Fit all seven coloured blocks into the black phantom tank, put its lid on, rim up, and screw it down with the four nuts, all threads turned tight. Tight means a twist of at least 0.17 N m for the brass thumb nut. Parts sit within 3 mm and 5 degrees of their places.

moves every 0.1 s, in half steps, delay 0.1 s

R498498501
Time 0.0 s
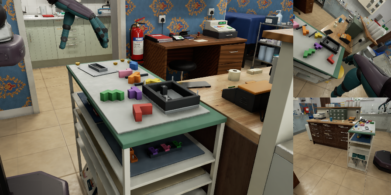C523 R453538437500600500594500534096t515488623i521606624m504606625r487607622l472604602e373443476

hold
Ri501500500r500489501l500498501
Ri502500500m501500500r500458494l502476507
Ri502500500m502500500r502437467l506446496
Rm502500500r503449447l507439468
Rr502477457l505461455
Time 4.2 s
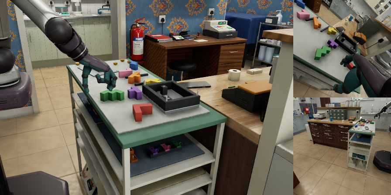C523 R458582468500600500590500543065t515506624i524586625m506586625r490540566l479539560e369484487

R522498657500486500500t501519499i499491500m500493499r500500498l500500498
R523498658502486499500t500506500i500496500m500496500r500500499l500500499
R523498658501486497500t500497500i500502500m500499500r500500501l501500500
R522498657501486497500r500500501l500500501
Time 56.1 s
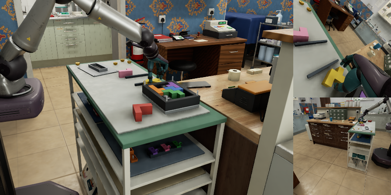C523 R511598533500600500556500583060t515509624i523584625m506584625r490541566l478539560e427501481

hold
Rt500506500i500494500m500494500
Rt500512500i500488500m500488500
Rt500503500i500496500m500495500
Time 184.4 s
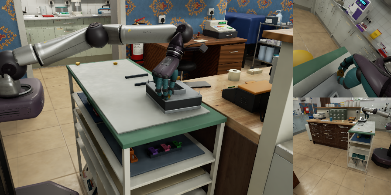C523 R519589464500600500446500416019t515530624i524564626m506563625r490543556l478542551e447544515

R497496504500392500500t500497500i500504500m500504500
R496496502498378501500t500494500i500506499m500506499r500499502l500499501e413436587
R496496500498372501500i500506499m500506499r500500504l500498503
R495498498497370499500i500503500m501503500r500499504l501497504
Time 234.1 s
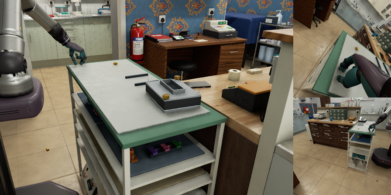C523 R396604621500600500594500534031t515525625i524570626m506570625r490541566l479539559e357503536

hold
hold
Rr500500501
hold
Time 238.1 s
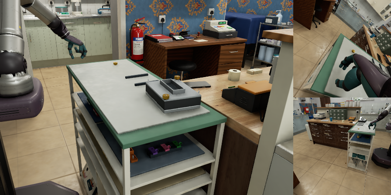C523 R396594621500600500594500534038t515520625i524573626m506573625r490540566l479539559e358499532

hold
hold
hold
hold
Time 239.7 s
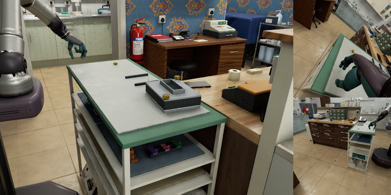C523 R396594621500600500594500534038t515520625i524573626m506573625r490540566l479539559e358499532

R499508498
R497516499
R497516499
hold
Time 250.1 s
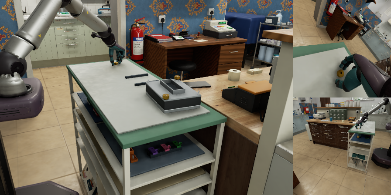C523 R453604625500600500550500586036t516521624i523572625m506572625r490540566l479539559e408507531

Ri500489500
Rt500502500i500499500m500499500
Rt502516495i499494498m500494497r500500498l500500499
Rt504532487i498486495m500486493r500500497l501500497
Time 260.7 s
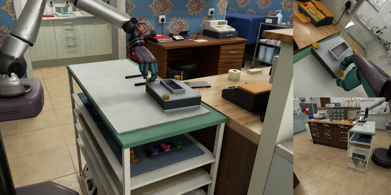C523 R502588509499600500573501431032t515523624i524570625m506570625r490540563l479539557e403492510

R496498497501394497500r500500502
R496498497501406497500r500500502l500500501
R498498496501414497500
R498496496501420497500
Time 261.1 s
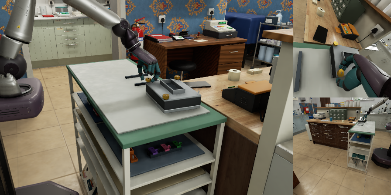C523 R502589509499600500600501494032t515523624i524570625m506570625r490540566l479539559e402488493

R500496496501424497500e521500397
R500496496501424497500e525508404
R501496497501422497500
R501496497502418499500
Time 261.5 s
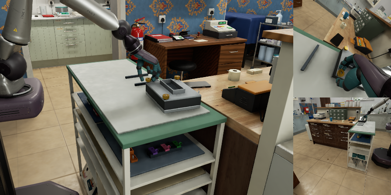C523 R502589509499600499594501533032t515523624i524570625m506570625r490540566l479539559e406488476

R501496497502412499500
R501496497502400499500
R501496497504386498500e570570400
R501496497504378498500
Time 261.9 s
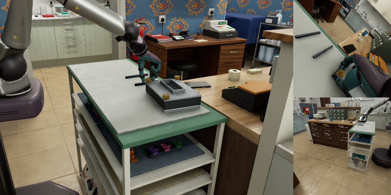C523 R502588509499600499563502577032t515523624i524570625m506570625r490540566l479539559e416497457

R501496497504374498500
R501498497502374499500
R501500497500374500500
R501502497500374500500
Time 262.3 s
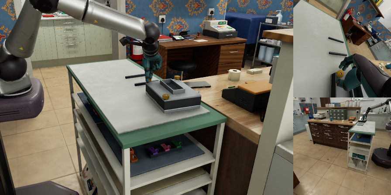C523 R502588509501600500493500600032t515523624i524570625m506570625r490540566l479539559e431512451

R499504498500376500500
R500504500500388500500
R498502501498406501500
R498500501498438501500
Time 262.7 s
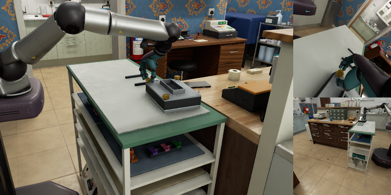C523 R503588508501600501430500571032t515523624i524570625m506570625r490540566l479539559e444525460

R497500499
hold
hold
hold
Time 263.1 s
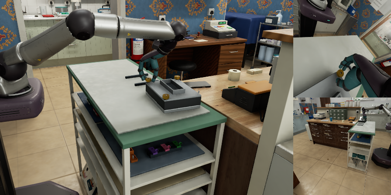C523 R503588508500600500417500556032t515523624i524570625m506570625r490540566l479539559e446528463

Rt500503500i500496500m500495500
R498500501500502500500
R498500501500504500500t500503500i500496500m500495500
R497498499500506500500t500503500i500496500m500496500
R499498498500514500500
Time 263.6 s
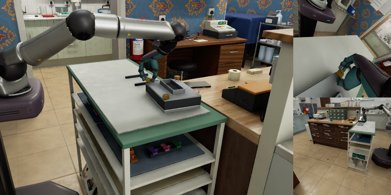C523 R503589509500600500418500557024t515526624i524565625m506565625r490540566l479539559e446528463

R499498498500526500500t500503500
R499498498500554500500t500503501i499500500m500500499
R496498497500582500500
R496498497502606499500t501514496i499491498m499492497r500500499l500500499
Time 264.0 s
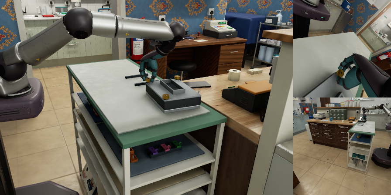C523 R503589509500600499432500573021t515529625i524565626m506564625r490540566l479539559e442523457

R496498497502622499500t503529488i498483494m499484494r500500497l501500497
R497498499502630499500t505533485i498481493m499482493
R497496499502632499500t504527488i497485494m500486494r500500497l501501497
R496496500502632499500t504524490i497486495m500487495r500500497l501500497
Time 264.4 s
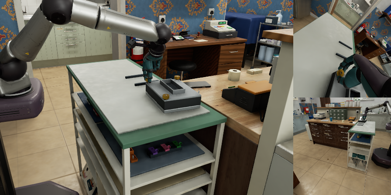C523 R502589508500600499498501600015t514531624i525562625m506562625r490540563l479539557e427508451

R496498500501632497500t503519493i497489497m500490496l500500498
R496498500501624497500t503516495i498491497m499492497r500500497l500500498
R495498498499616498500t503513496i499493498m499493498r500500497l500500498
R496498500499604498500t502510498i499494499m499495499l500501498
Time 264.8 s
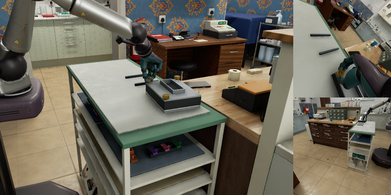C523 R502589508499600500574501567017t514530624i524562625m506562625r490540559l479539554e412493463

R496498500499592498500t502508498i499495499m500495499r500501498l500501498e450462617
R496498500501582497500t502509498
R496498500501578497500t502508498r499501498l500501499e468486600
R496498500500576500500t502507499m500496499r499501499e474494594
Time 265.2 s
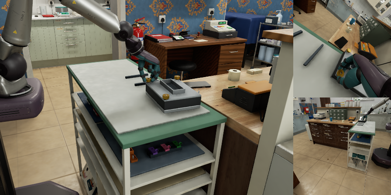C523 R502589508500600500597500526017t515530624i524562626m506562625r491541558l479540552e404488483

R496498502500576500500t502506499i499495499r499502499l500501500
R496498502498576501500t502505499r500501500
R496498502497586499500t502504499i499496499m500497499r500500501l500500501
R496498502497604499500t501503499r500500502l501499502e505530605
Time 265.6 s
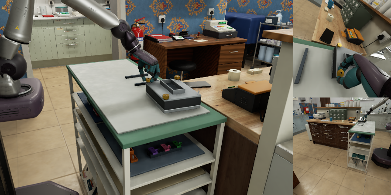C523 R502589509499600501598501480018t515530624i524563626m506563626r490542557l478541552e402489499

R499498503497620499500t501502499i499497499r500499503l501499503
R499498503497630499500m500498499r500499503
R499498503497634499500t501504499m500497499r500499503l500499502
R497498504498634501500t502508498i500496498m500496498r500500501l500500501
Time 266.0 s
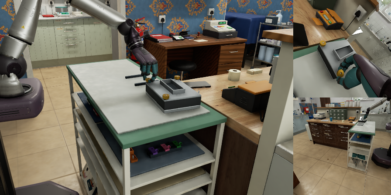C523 R502589509500600501561501421019t515528624i524562626m506562626r490541560l479540554e407497516

R497498504498632501500t502513497i499494498m500494498r500501498l500501499
R499498503500632500500t502515496i499492497m500492497l501501498
R499498503500626500500t502517495i498491497m500491496r500501497
R498498501501614502500t503515495r500501497l500501498
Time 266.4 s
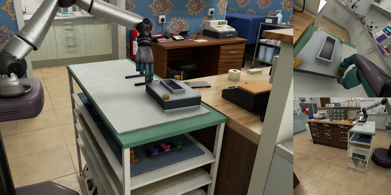C523 R502589509501600500485500401017t515530624i524562625m506563626r490542559l479541554e422512524

R498498501501586502500t503514496m499491497
Ri499492498l500501498
R498498501501500502500t501507499i499496499m500496499l501500500
R498498501501454502500t499500500i500499500m501500500r500500501l500499501
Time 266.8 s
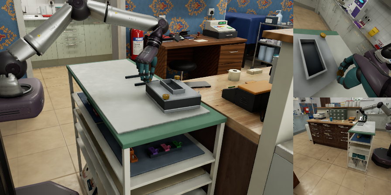C523 R502589509501600499443500418017t515531624i524562626m506562626r490543557l478542551e429519523

R498496501501418502500t499498500i500502500m501503500
R498496501500394500500t499496500i500504500m500504500e421426498
R498496501500380500500t499494499i500506499m500507499r500500502l501500502
R497496499500374500500t500495500i500506499m500506499r500498503l501499504
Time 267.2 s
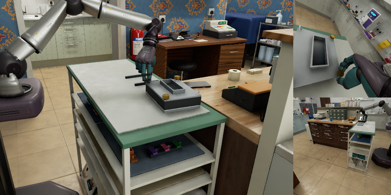C523 R502588509500600500487500401024t515527624i524566626m506566626r490543558l478541553e418508523

R496498500499374498500t500498500i500503499m500504499r500499503
R495498498499374498500i500501500m500501500l500500503
R496498500499374498500m500499500r500500502l500500502
R495498498499374498500r500500502
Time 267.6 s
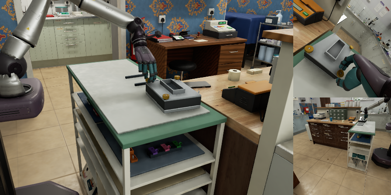C523 R502588509500600501559501419032t515524624i524570625m506571625r490541561l479540557e405495513

R495498498499380498500r500500502l500500502
R496498497499394498500r500500502l500500501
R498498496499406498500r500500502
R499498498501416497500l500499501
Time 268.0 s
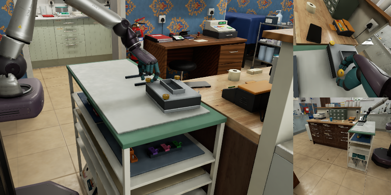C523 R502589509499600500597501475031t515524624i524570625m507570625r490541564l478540559e402488497

R498496496502420499500r500499501
R500496496502424499500r500499501e522500399
R500496496502424499500r500499501l501500500e526508406
R502498499502422499500
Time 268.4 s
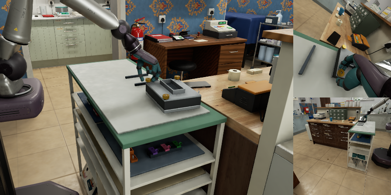C523 R502589508499600499597501522031t515524624i524570625m507570625r490540565l478539559e405488480

R500498500502420499500
R501496497502414499500
R499494498502400499500
R501494497504386498500
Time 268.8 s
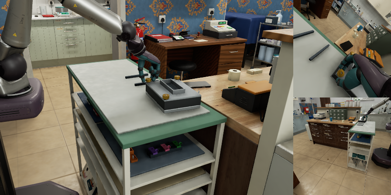C523 R502589509499600499575501566031t515524624i524570625m507570625r490540566l479539559e412494462

R501496497504378500500
R501496497503376501500
R501498497503374501500
R499500498500374500500
